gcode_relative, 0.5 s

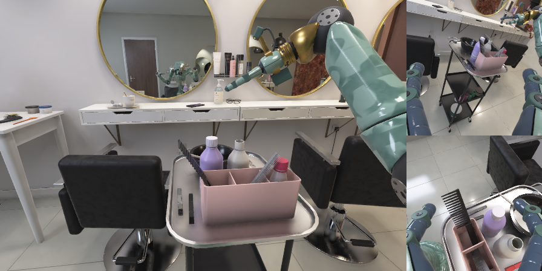R 281 -414 1131, 81 30 -51, 37 -93 4, 69, tips 0 -40 96, 0 40 97. L 332 114 1131, 20 -98 -7, -94 -21 27, 83, tips 0 50 96, 0 -49 97. Camera 88 -74 1154, 59 -74 -31, -78 -62 0

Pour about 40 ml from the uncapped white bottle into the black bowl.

T1 G91 G1 X1.7 Y-69.6 Z-83.7 A-0.8 B5.9 C-1.3 S69.4
